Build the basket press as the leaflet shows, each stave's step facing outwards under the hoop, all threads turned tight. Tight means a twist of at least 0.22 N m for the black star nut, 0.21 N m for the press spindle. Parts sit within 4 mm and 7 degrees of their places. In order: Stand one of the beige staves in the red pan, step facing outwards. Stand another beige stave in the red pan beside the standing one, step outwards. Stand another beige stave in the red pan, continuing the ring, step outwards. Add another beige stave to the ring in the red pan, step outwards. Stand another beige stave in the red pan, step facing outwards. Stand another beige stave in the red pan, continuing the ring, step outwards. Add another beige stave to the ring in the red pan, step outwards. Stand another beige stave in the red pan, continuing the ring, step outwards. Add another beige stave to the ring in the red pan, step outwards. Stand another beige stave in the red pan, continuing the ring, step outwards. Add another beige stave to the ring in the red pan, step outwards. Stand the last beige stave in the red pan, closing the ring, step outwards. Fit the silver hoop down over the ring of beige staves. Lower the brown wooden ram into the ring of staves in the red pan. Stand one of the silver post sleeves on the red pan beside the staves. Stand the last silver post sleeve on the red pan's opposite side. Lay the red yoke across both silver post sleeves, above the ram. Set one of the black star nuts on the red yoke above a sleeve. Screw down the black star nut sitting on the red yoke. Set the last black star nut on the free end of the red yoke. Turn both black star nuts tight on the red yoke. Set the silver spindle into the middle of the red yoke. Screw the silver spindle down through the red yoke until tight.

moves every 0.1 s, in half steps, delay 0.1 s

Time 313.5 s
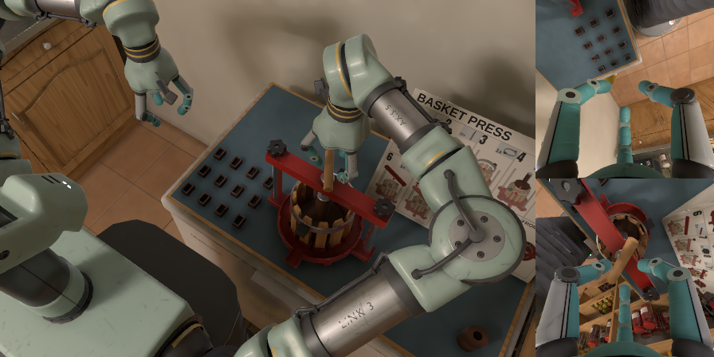C558 R525663364500600500599500484044t500470647i526515647m474515647e553610299 L442658393501600500453500412046t500531646i527484647m473485647e372602401

R498556498
R492556498
R488544498
R488526498
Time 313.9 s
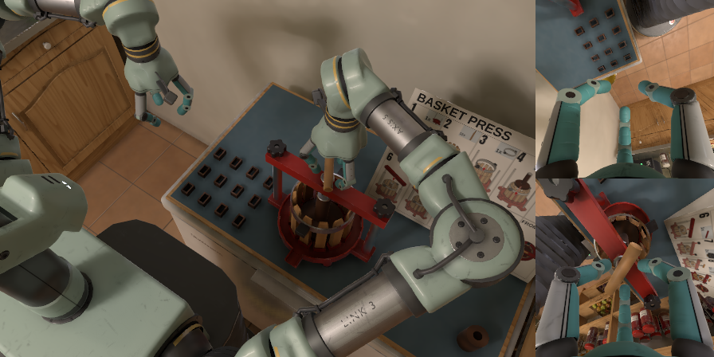C558 R525671364500600500599500486044t500470647i526515647m474515647e555613300 L442658393501600500453500412046t500531646i527484647m473485647e372602401

hold
hold
hold
hold
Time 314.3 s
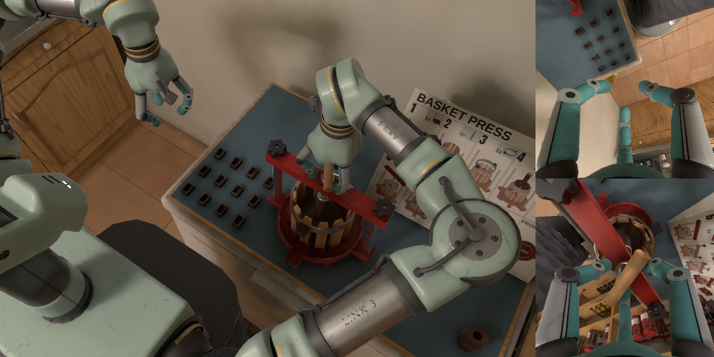C558 R524674364500600500599500486044t500470647i526515647m474515647e555615301 L442658393501600500453500412046t500531646i527484647m473485647e372602401

Rt500505500i496498500m504497500
Rt500506500m505497500
Rt500506500i496498500m505497500
Rt500506500i496497500m505497500
Rt500506500i496497500m505497500
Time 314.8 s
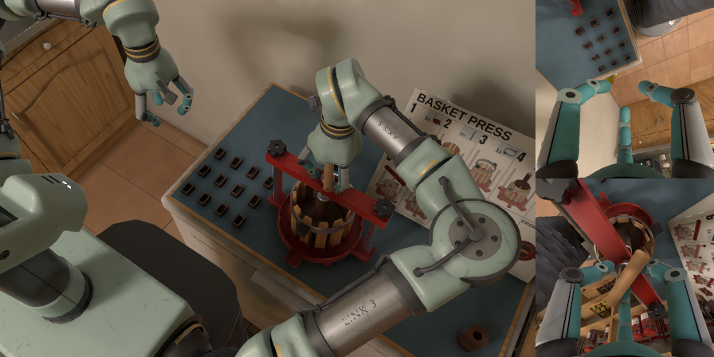C558 R524674364500600500599500486034t500475647i522513647m478512647e555616301 L442658393501600500453500412046t500531646i527484647m473485647e372602401

Rt500506500i496497500m505497500
Rt500506500i495498500m505497500
Rt500506500i495498500m505497500
Rt500506500i495498500m505497500
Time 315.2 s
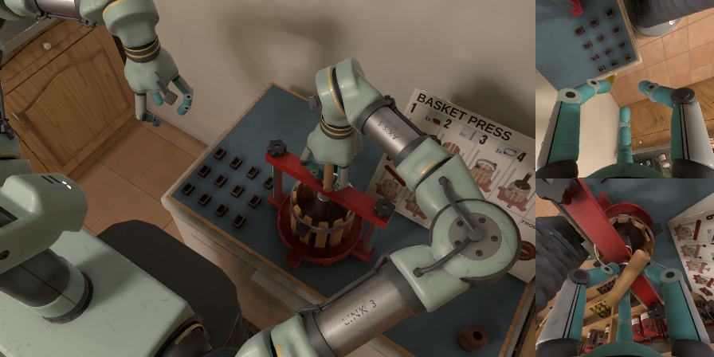C558 R524674364500600500599500486021t500483647i518510647m484509647e555615301 L442658393501600500453500412046t500531646i527484647m473485647e372602401

Rt500501499i495497500m506497499
R500498498t500500499i495497500m506496499
Ri500500499m506495499
Rt500507497i493496496m507495496
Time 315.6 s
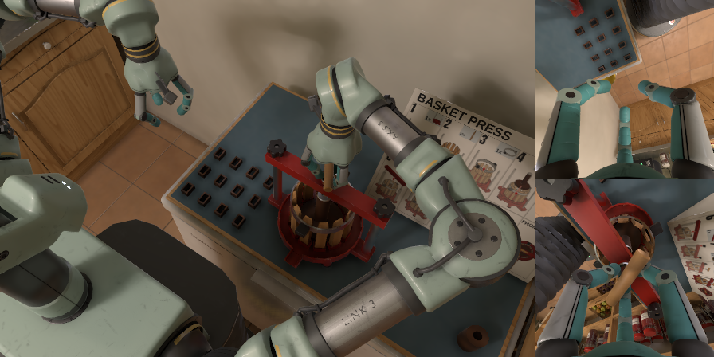C558 R524674364500600500599500486016t500483647i514508648m488508648e555615301 L442658393501600500453500412046t500531646i527484647m473485647e372602401

Rt500518491i481490488m519489487
Rt500527485i471483479m529483477
Rt500525486m528484478
R498498498500508500500t500525485i470482477m529482476
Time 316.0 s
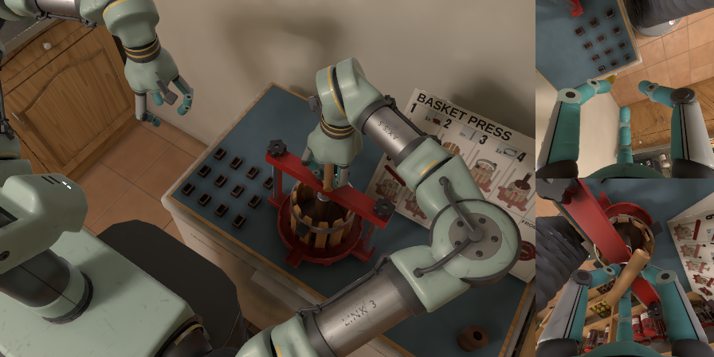C558 R524674364500600500599500486013t500485647i513508647m489507647e555615301 L442658393501600500453500412046t500531646i527484647m473485647e372602401

R498500498500542500500t500527483i468481474m532481472e502514506
R498500498500582500500
R498500498502616500500
R500500498502632500500
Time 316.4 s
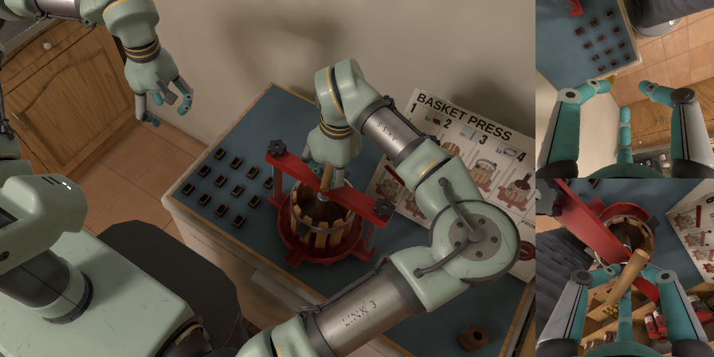C558 R523674364500600500593499463013t500485647i513508647m489508647e555616302 L442658393501600500453500412046t500531646i527484647m473485647e372602401

R500500500502640500500
R500500500500640502500
R502500500502642502500
R502500500502638500500
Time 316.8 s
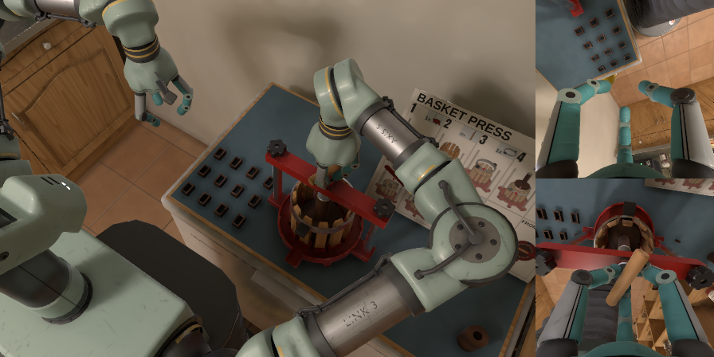C558 R523674364500600500545500410013t500485647i513508647m489508647e556619302 L442658393501600500453500412046t500531646i527484647m473485647e372602401

R502500498502618500500
R502500498502594500500
R504500498502574500500
R504500498500564500500
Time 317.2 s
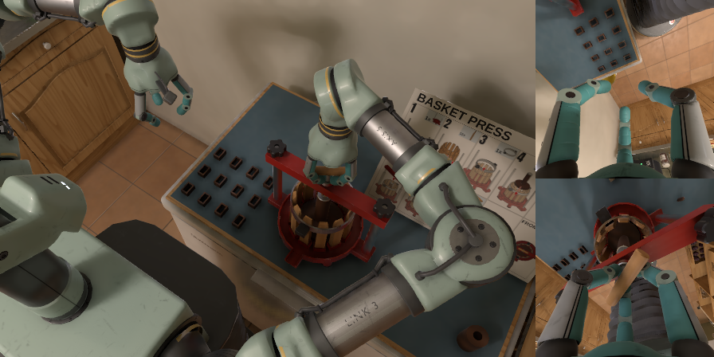C558 R523674364500600500485500401013t500485647i513508647m489508647e557622303 L442658393501600500453500412046t500531646i527484647m473485647e372602401

R504500498500560500500
R504500498500558500500
R504500498502558498500
R504500498502556498500
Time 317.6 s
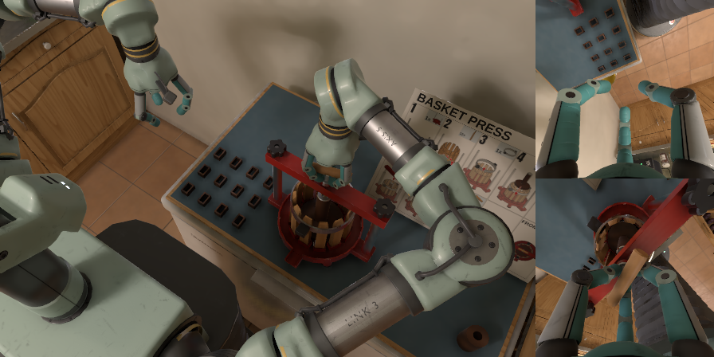C558 R523675364500600500455499411013t500485647i514507647m489508647e557623303 L442658393501600500453500412046t500531646i527484647m473485647e372602401

R504500496502546498500
R504500496500536500500
R506500496500528500500
R506500496500524500500
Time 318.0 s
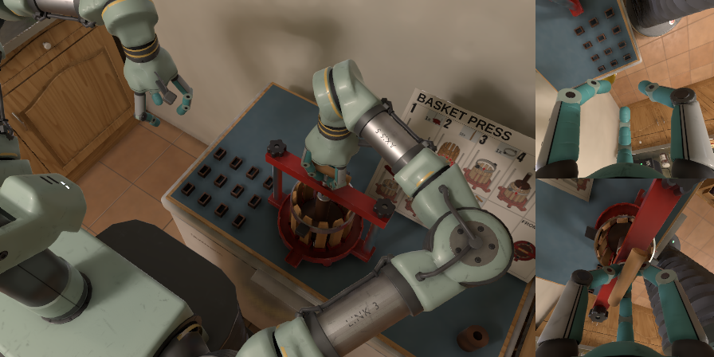C558 R523675365500600500436500423013t500485647i514507647m490508647e557624303 L442658393501600500453500412046t500531646i527484647m473485647e372602401

R506500496500522500500
R506500496500522500500
R502498496500498500500
R502498496500492500500
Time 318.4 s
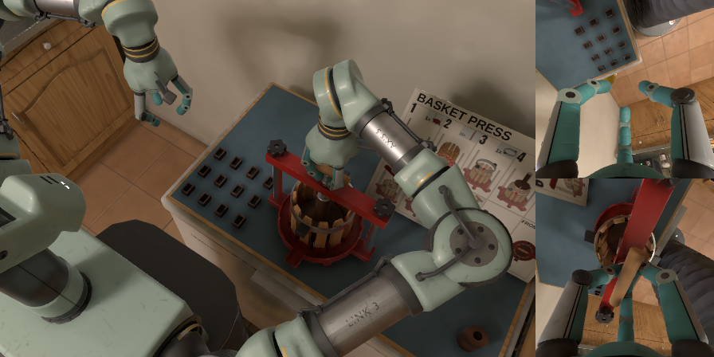C558 R523675365500600500429500430014t500485647i515506647m491510647e558625303 L442658393501600500453500412046t500531646i527484647m473485647e372602401

hold
hold
hold
R500498496
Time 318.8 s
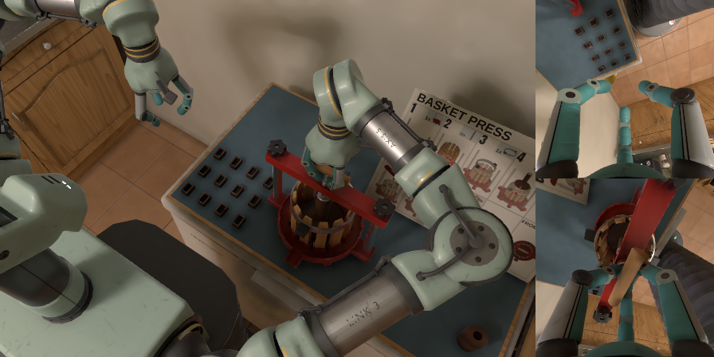C558 R523675365500600500432500427014t500485647i514507647m490509647e557624304 L442658393501600500453500412046t500531646i527484647m473485647e372602401

hold
hold
hold
R500498496500500500500
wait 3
Rm530479473
Rt500522487i472485480m525482479
R502498496t500505495i489495492m507492492
R502498496502502500500t500489499i507506499m488503499
Rt500485500i512509500m484506500
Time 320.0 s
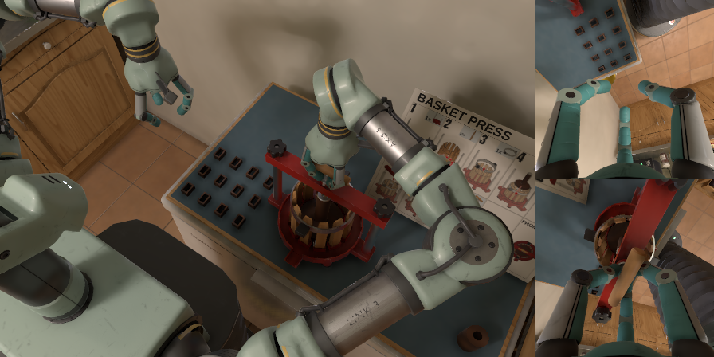C558 R523675365500600500433500426014t500484647i514506647m490509647e557624304 L442658393501600500453500412046t500531646i527484647m473485647e372602401

Rt500485501i515510501m482507501
Rt500493501i508505501m485506501
Rm495502500
R498496498t500501500m501500500
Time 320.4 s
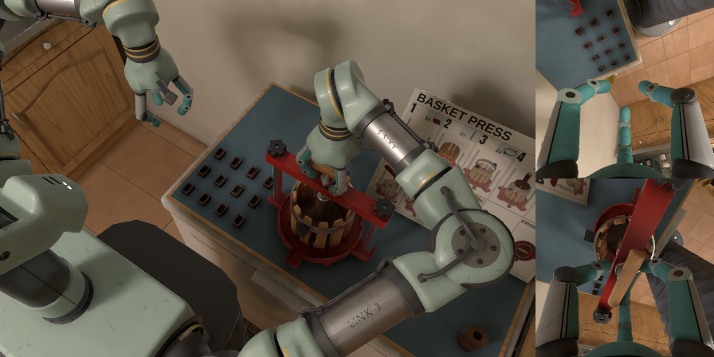C558 R523675364500600500432500427046t500469646i526515646m473515647e558624303 L442658393501600500453500412046t500531646i527484647m473485647e372602401

R496490494
R492478490
R492456488m501499500
R494430490
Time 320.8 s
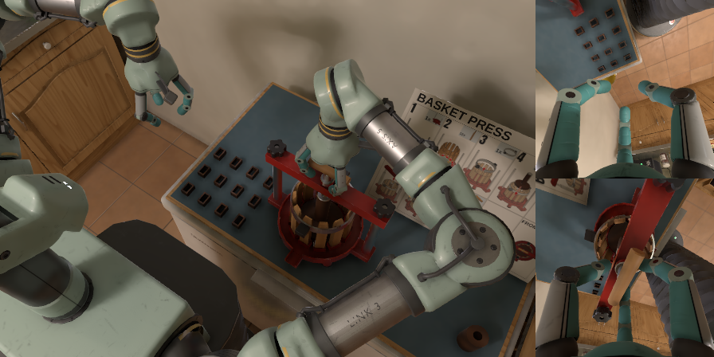C558 R523674364500600500432500427045t500470647i526515646m473516646e557624303 L442658393501600500453500412046t500531646i527484647m473485647e372602401

R505414476
R518410455
R537418425
R550430400
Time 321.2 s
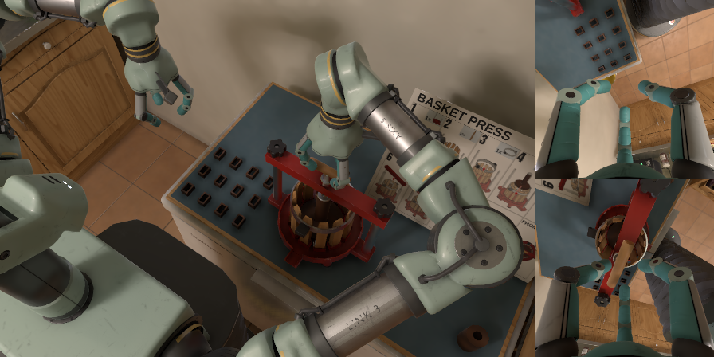C558 R524661360500600500432500427045t500470647i526515646m474515646e557615297 L442658394501600500453500412046t500531646i527484647m473485647e372602401

R560442384
R565454373
R567470369
R567484369
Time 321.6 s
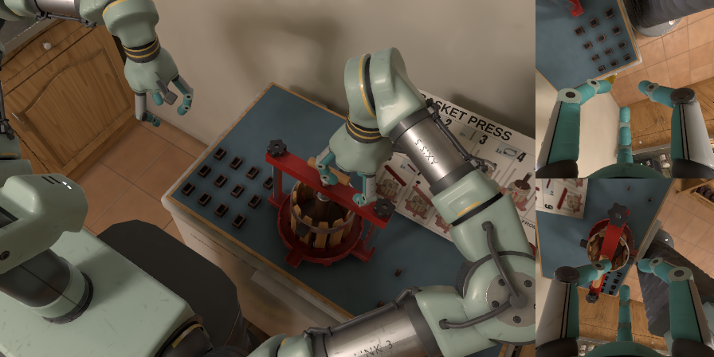C558 R532653345500600501432501427045t500470647i526515646m474515646e560612283 L442658393501600500453500412046t500531646i527484647m473485647e372602401

R565492371
R561494376
R552494394
R539492418
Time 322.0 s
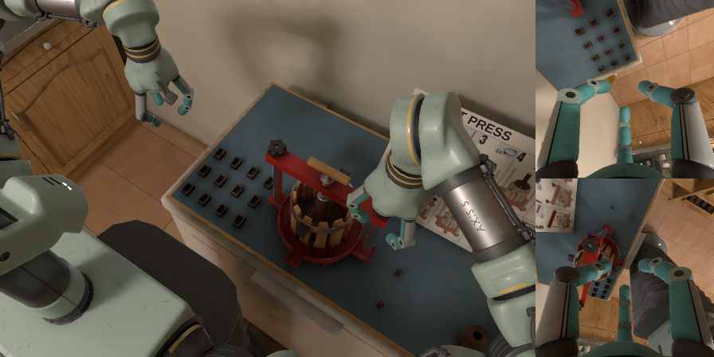C558 R543651323500600501432501427045t500470647i526515646m474515646e563615257 L442658393501600500453500412046t500531646i527484647m473485647e372602401

R524494449
hold
R502496488
R498496496
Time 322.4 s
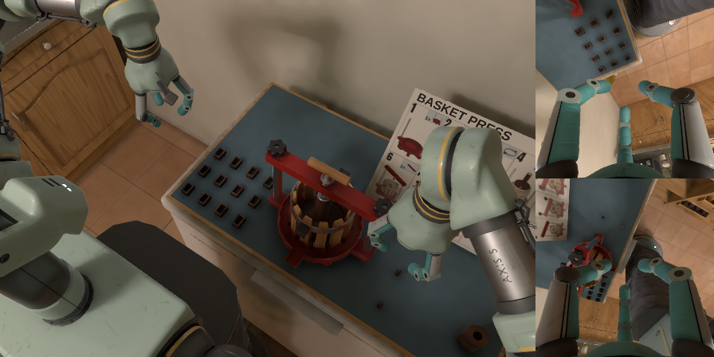C558 R548651315500600501432500427045t500470647i526515646m474515646e563617251 L443658393500600500453500412046t500531646i527484647m473485647e372602401

hold
hold
hold
hold
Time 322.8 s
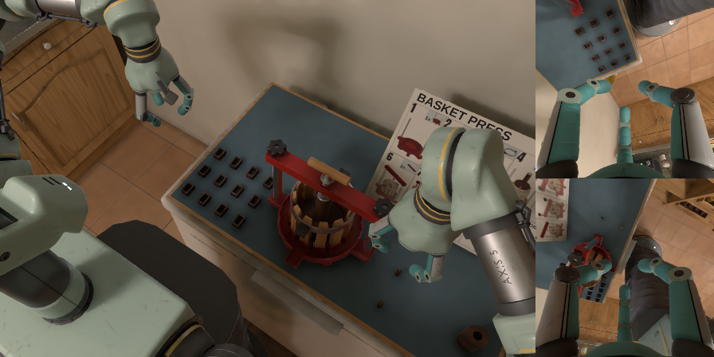C558 R548651315500600500432500427045t500470647i526515646m474515646e563617251 L442658393500600500453500412046t500531646i527484647m473485647e372602401

hold
R496496500
hold
hold
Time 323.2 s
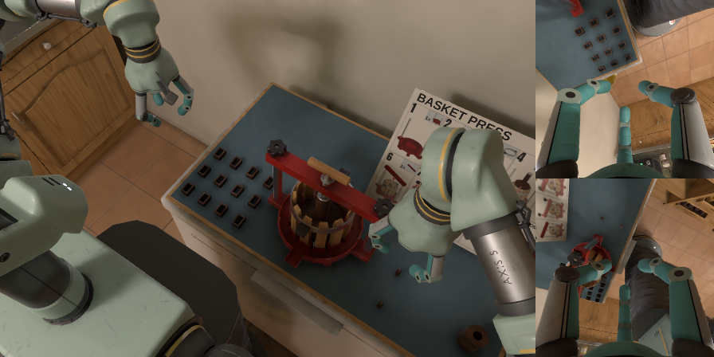C558 R548650315500600500432500427045t500470647i526515646m474515646e563617251 L443658393500600500453500412046t500531646i527484647m473485647e372602401

hold
hold
hold
hold
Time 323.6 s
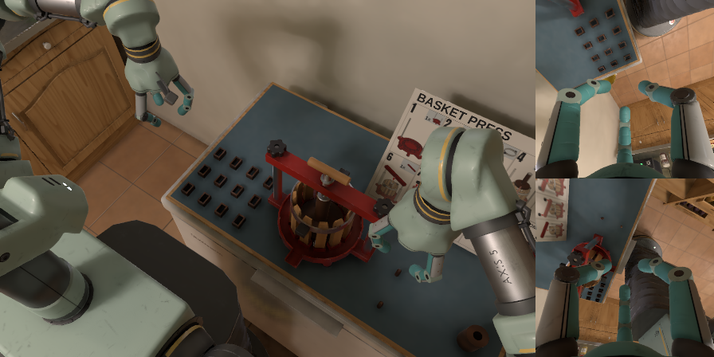C558 R548650315500600500432500427045t500470647i526515646m474515646e563616251 L443658393500600500453500412046t500531646i527484647m473485647e372602401

done
